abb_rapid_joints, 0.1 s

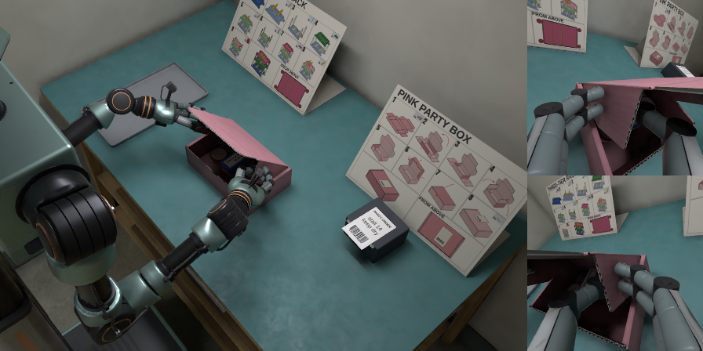R joints -9 -3 114 37 -50 68, 543 -114 142, 78 48 -40, 37 -87 -32, 1, tips 0 -9 146, 12 8 147, -12 11 147. L joints -8 2 112 43 -50 67, 546 124 139, 75 -52 -40, -41 -85 34, 27, tips 0 22 146, 12 -21 146, -12 -22 147. Torso joints 755. Base. Camera -4 -785 1231, 40 47 -79, 77 -64 0
T_ROB_R: MoveAbsJ [-9.5,-3.0,114.5,37.4,-50.2,67.5], vmax, fine, tool0;
T_ROB_R: g_MoveTo 1.4;
T_ROB_R: Set_thumb [0.0,-9.4,146.3];
T_ROB_R: Set_index [11.5,7.6,146.6];
T_ROB_R: Set_middle [-11.5,10.7,146.8];
T_ROB_L: MoveAbsJ [-7.9,1.9,112.5,43.4,-50.4,67.1], vmax, fine, tool0;
T_ROB_L: g_MoveTo 26.8;
T_ROB_L: Set_thumb [0.0,22.2,145.9];
T_ROB_L: Set_index [11.5,-21.3,146.3];
T_ROB_L: Set_middle [-11.5,-22.2,146.5];
Set_torso [755.5];
Set_base [0.0,0.0,0.0];

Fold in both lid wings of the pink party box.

T_ROB_R: MoveAbsJ [-9.4,-2.8,114.0,38.3,-50.2,67.4], vmax, fine, tool0;
T_ROB_R: g_MoveTo 0.0;
T_ROB_R: Set_thumb [0.0,0.5,142.2];
T_ROB_R: Set_index [11.5,6.4,146.3];
T_ROB_R: Set_middle [-11.5,1.2,143.7];
T_ROB_L: MoveAbsJ [-8.6,2.8,116.2,41.4,-54.2,70.2], vmax, fine, tool0;
T_ROB_L: g_MoveTo 26.5;
T_ROB_L: Set_thumb [0.0,22.3,145.8];
T_ROB_L: Set_index [11.5,-21.7,146.4];
T_ROB_L: Set_middle [-11.5,-22.1,146.3];
Set_base [-0.1,0.0,0.0];
